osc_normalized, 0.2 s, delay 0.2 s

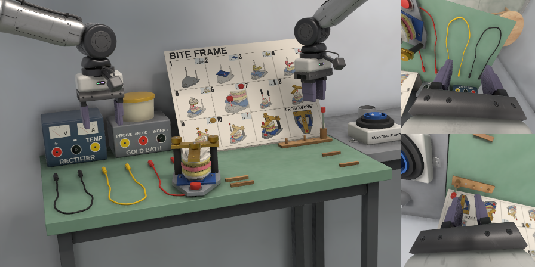R 134 -387 984, -3 0 -100, -39 92 1, 28. L -17 200 1028, 0 2 -100, 0 100 2, 60. Base. Camera -1326 369 1337, 93 -27 -26, -30 -95 -6

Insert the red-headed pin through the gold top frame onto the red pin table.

[0.013, -0.038, -0.023, 0.000, 0.000, 0.000, 0.41, 0.000, 0.000, 0.000, 0.000, 0.000, 0.000, -0.27, 0.000, 0.000, 0.000]
